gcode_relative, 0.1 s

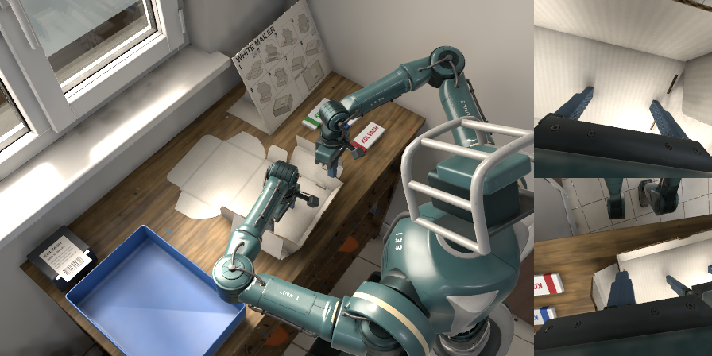R 402 -138 93, -13 3 -99, -11 99 4, 0. L 446 34 15, 2 0 -100, -13 99 0, 99. Base. Camera 16 599 1185, 38 -45 -81, -76 -65 0

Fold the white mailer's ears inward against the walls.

T1 G91 G1 X1.4 Y0.7 Z-0.7
T2 G91 G1 X0.0 Y0.0 Z0.0 A0.0 B0.0 C0.0 S99.7
